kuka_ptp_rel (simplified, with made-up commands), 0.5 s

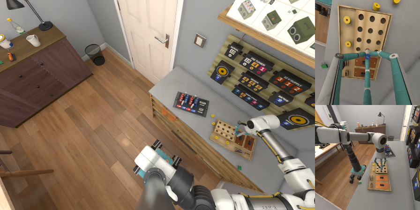R joints 111 53 -124 105 97 -69 60, 580 -316 84, 0 0 -100, 98 -22 0, 12, tips 0 -12 198, 11 6 199, -11 6 199. Torso joints 363. Base. Camera 50 28 1044, 31 26 -91, 63 -77 -1

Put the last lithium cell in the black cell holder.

PTP_REL {A1 4.57, A2 -5.53, A3 4.14, A4 1.33, A5 5.15, A6 -5.19, A7 0.61}
GRIP(0.0)
SET_index({index_x -0.9, index_y 1.4, index_z 1.2})
